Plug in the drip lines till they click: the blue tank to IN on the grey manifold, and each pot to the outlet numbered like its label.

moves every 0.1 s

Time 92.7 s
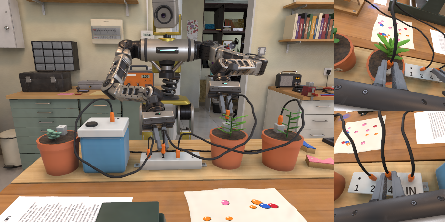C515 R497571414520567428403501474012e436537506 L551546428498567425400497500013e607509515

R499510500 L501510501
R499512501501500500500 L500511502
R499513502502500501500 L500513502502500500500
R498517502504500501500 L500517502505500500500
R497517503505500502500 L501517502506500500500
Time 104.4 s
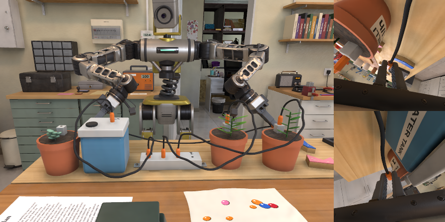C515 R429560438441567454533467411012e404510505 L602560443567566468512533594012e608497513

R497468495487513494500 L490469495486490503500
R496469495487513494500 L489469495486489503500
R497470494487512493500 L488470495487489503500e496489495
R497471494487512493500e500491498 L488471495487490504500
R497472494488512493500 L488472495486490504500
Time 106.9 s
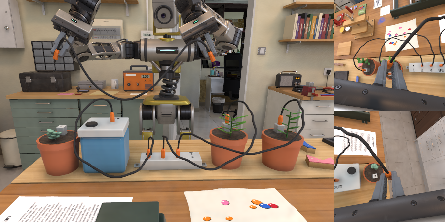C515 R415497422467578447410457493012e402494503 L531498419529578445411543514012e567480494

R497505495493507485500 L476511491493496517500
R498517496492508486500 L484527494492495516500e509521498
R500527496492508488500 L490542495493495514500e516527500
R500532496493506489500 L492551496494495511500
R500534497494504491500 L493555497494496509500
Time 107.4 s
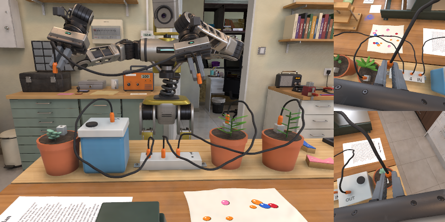C515 R414509420478577439403480509012e398503508 L523517416515577438402520501012e569491493

R499535497494504493500 L495555498495497508500
R500535498494503494500 L497555498495498508500
R500535498494503495500 L497555498495498507500
R500536498495502495500 L497554499494498506500e505530507
R500536499495502495500e492516515 L498554499494498505500e504528508
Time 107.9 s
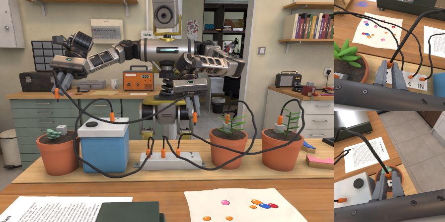C515 R414529419483572433402492516012e394515515 L521547415508572431400506495012e574510496

R500535499494502496500 L499552499495498505500e501528509
R500532499494501497500 L499548499495499504500e499526509
R500524499496500498500 L499536500496499503500e499519508
R500516500497500498500 L499523500497499502500
L500510500
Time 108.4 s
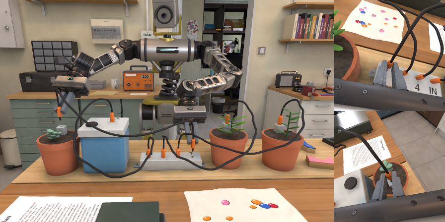C515 R414542419485567427402498518012e392521522 L521567414505567426400500493012e573522500

R500502500 L500504500
hold
hold
hold
hold
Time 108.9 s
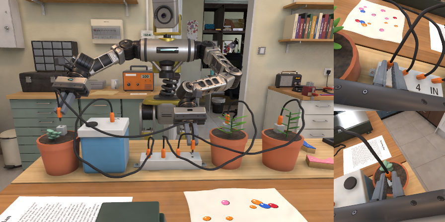C515 R414542419485567427402498518012e392522522 L521567414505567426400500493012e573522500

hold
R500505500500500499500 L501504500500500501500
R500510500500501498500 L501509501
R500512501500501498500 L501510501
R500510501 L500509500
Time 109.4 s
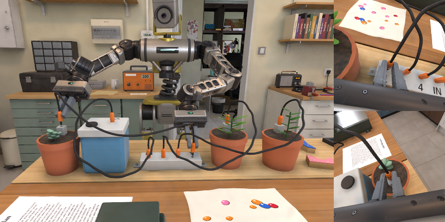C515 R414546419486567427402500519012e392523523 L521570415505567426400499493012e573524501

R500510501 L499510501
R500512501 L500512502
R500514501502500500500 L501513502502500500500
R500516501505500499500 L501516502505500500500
R500517501 L502516502506500500500
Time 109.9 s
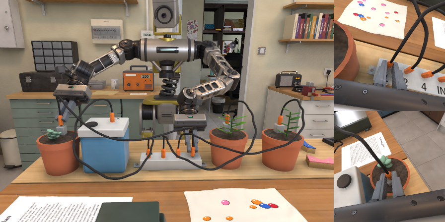C515 R414549419486567427402501519012e392524523 L521574415504568427400499493012e572525502

R500520501506500500500 L502519503
R500520500 L503518502505500500500
L503515501
R500511500503500500500 L502511501503499499500
R500506500502500500500 L501505500501499499500
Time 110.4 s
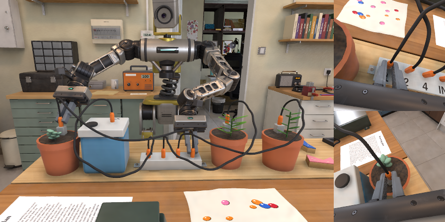C515 R414550419486568428402500519012e393525523 L521575415504568427400499493012e571526502

R500502500500500500500 L501501500500499499500
R500498500499500500500 L500497499499500499500
hold
R500497500 L500496499499500500500
hold
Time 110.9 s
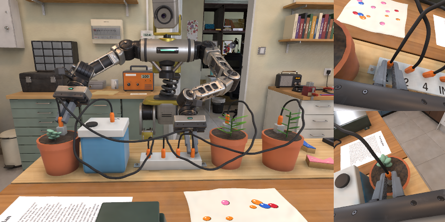C515 R414550419486568428402500519012e392525523 L521575415505568427400500493012e572526502

hold
L500499501500500500500
hold
hold
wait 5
R500498500499500501514 L500499501500500500514
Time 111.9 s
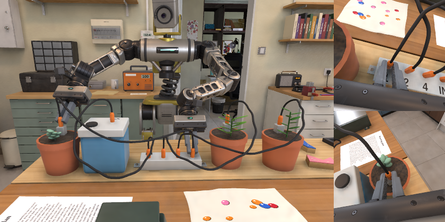C515 R414550419486568428402500519012e392524523 L521575415505569427400500493012e572526502

hold
R500498501499500500500
hold
R500501502 L500500501
R501495506 L500493505498500500500
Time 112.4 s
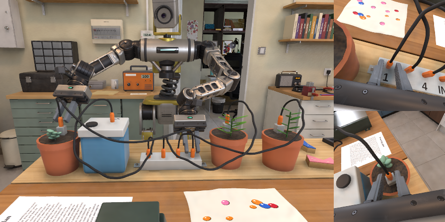C515 R414549419486567427402500519026e392524523 L521574415505569427400500493026e572526502

R502489513 L500486512
R503482524 L499480524
R504476534500500500511 L497475534500500500511
R504476542 L497475542e520497506
R503479546500500500522 L497479545500499500527e518497506
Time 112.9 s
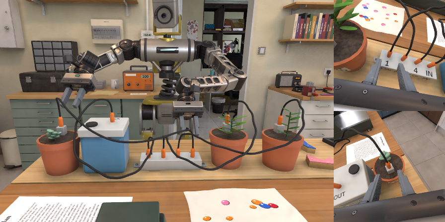C515 R416539433486567427402500519037e385520531 L520563429504567426400499493037e581525504

R501484547 L498484546
R500488543501500500507 L498488543501500500507
R500494533 L499493533
R499498521 L499497521
R499500510 L500500509
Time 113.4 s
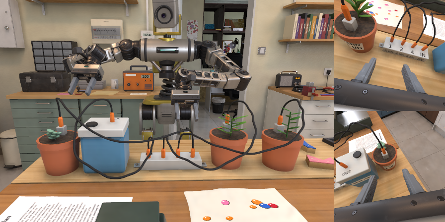C515 R417533453486567427402500519060e376511544 L519558449504567426400499493060e587526508

hold
L500501500
hold
hold
hold
